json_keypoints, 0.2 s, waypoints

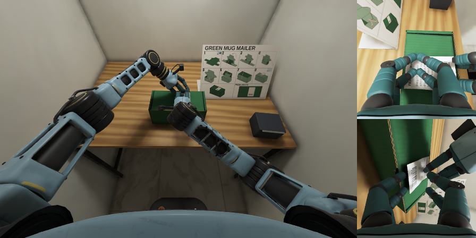R 531 -18 940, 79 -4 -61, 61 -3 79, 40, tips 19 -28 131, 19 28 131, -19 28 131, -19 -29 131. L 620 -31 931, 1 -67 -74, -100 -1 0, 0, tips 19 7 130, 19 -7 130, -19 -6 130, -19 7 130. Base. Head 0 54. Camera 124 0 1385, 58 0 -81, 0 -100 0
{"right": {"points": [436.3, -13.8, 1012.8, 513.0, -17.4, 915.8, 549.6, -19.0, 963.4], "thumb": [18.6, -28.1, 130.8], "index": [18.6, 28.1, 131.3], "middle": [-18.6, 27.7, 131.0], "ring": [-18.6, -28.8, 131.4]}, "left": {"points": [618.4, 50.2, 1019.9, 609.6, -30.6, 931.1, 629.6, -30.4, 931.2], "thumb": [18.7, 6.7, 130.1], "index": [18.6, -6.5, 130.0], "middle": [-18.6, -6.1, 129.6], "ring": [-18.6, 7.0, 130.4]}, "base": [0.0, 0.0, 0.000], "head": [-0.001, 0.948]}

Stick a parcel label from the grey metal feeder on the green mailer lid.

{"right": {"points": [422.0, -16.6, 1012.9, 499.2, -20.3, 916.4, 535.3, -21.7, 963.7], "thumb": [18.6, -27.9, 131.6], "index": [18.6, 28.2, 131.5], "middle": [-18.6, 27.6, 131.5], "ring": [-18.6, -28.4, 131.4]}, "left": {"points": [619.3, 50.9, 1014.9, 610.6, -29.9, 926.1, 630.6, -29.7, 926.2], "thumb": [18.7, 5.4, 129.3], "index": [18.6, -2.3, 128.9], "middle": [-18.6, -3.0, 129.0], "ring": [-18.6, 3.1, 128.6]}, "base": [0.2, 0.0, 0.000], "head": [0.002, 0.947]}
